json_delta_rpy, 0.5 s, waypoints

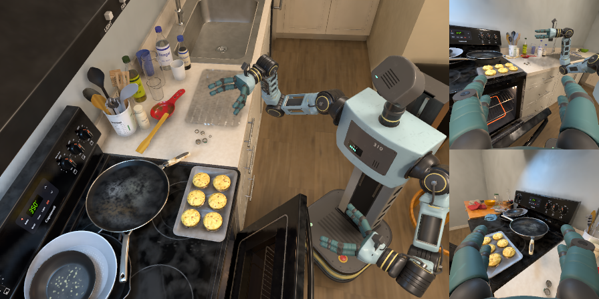R 462 -404 1209, 99 11 -12, 12 -99 8, 112, tips 19 -66 131, 19 66 131, -19 66 131, -19 -66 131. L 454 162 1106, 16 -98 -10, -98 -17 8, 112, tips 19 66 131, 19 -66 131, -19 -66 131, -19 66 131. Camera 903 354 2001, -30 -55 -78, -82 56 -8

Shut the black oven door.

{"right": {"position": {"x": -0.5, "y": -0.6, "z": -7.7}, "rotation": {"roll": 0.0, "pitch": -0.1, "yaw": 0.0}}, "left": {"position": {"x": 0.2, "y": 0.0, "z": -8.4}, "rotation": {"roll": 0.0, "pitch": -0.1, "yaw": 0.0}}}
